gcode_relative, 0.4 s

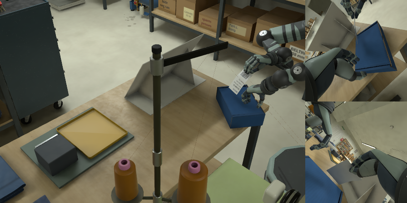R 526 -54 1009, 74 16 -66, 65 12 75, 0, tips 12 34 104, 17 44 105, 3 42 105, -10 42 102. L 558 102 956, 1 0 -100, -50 86 0, 35, tips 13 -15 105, 18 -63 105, 3 -63 105, -10 -64 102. Base. Camera 1142 1102 1808, -12 -78 -61, -99 16 -1

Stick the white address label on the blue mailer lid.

T1 G91 G1 X-0.2 Y-0.8 Z-0.4 A0.3 B-0.1 C-0.1 S0.0
T2 G91 G1 X4.5 Y-4.8 Z-0.8 A0.1 B0.4 C-1.2 S35.4
